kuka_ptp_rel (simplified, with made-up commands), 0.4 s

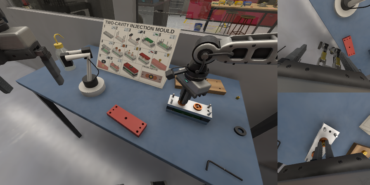R joints 106 51 -111 115 -85 78 -44, 400 -207 914, 0 0 -100, 97 25 0, 11. L joints 120 62 -95 118 -67 103 -111, 349 250 1071, 0 0 -100, 20 -98 0, 110. Torso joints 377. Base. Camera 120 -5 1252, 70 -5 -71, -6 -100 0

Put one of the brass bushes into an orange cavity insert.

R: PTP_REL {A1 0.83, A2 0.20, A3 0.55, A4 0.37, A5 0.76, A6 0.89, A7 0.09}
R: GRIP(20.6)
L: PTP_REL {A1 0.06, A2 0.11, A3 0.04, A4 0.14, A5 0.04, A6 0.02, A7 0.05}
